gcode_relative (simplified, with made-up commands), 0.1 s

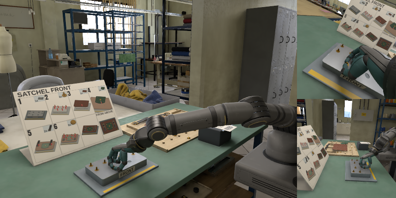R 413 584 33, 6 42 -90, 100 -1 6, 0, tips 14 31 90, 16 47 92, 6 37 56. Base. Camera -170 975 450, 70 -67 -24, -69 -72 -1

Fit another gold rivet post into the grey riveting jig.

G91 G1 X0.0 Y0.0 Z0.0 A0.0 B0.0 C0.0 S3.5
M100 (thumb) 0.0 -1.0 -0.1
M100 (index) -0.5 1.8 -0.1
